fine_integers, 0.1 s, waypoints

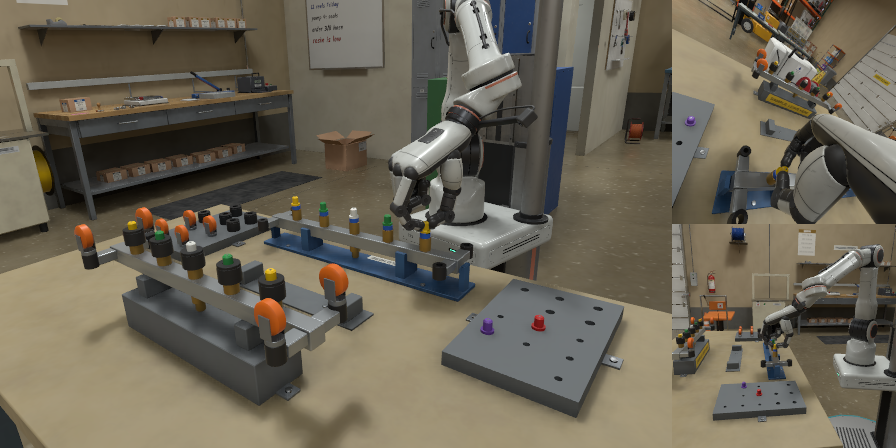R 490 271 103, 6 -1 -100, 96 -25 7, 0, tips 25 51 154, 27 79 156, 9 64 89, -14 61 80, -31 59 72. Base. Camera 1085 815 402, -56 -76 -33, -79 61 -5
49009,27071,10258,24479,18865,650,0,2467,5066,15375,2683,7921,15588,908,6368,8909,-1414,6095,7985,-3081,5897,7234,0,0,0

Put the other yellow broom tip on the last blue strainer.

49017,27072,9922,24477,18870,659,6,2465,5015,15412,2680,7912,15562,910,6370,8899,-1452,6063,7992,-3005,5853,7281,-11,-22,0
